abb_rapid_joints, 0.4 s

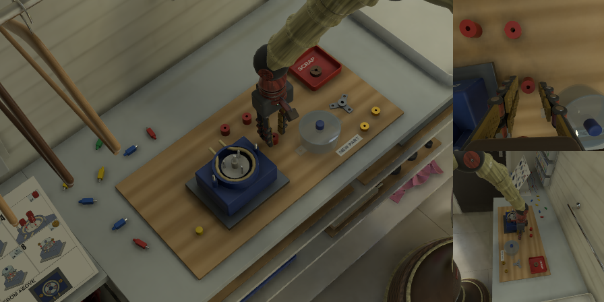R joints -19 44 31 75 0 29 34, 622 202 51, -1 0 -100, -27 -96 0, 34. Torso joints 327. Camera -20 1000 1563, 39 -38 -84, -76 -64 -7
MoveAbsJ [-18.7,44.3,31.5,74.9,0.2,29.4,34.0], vmax, fine, tool0;
g_MoveTo 34.4;
Set_torso [326.6];

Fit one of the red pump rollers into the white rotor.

MoveAbsJ [-18.7,45.2,31.7,74.5,0.2,28.7,34.0], vmax, fine, tool0;
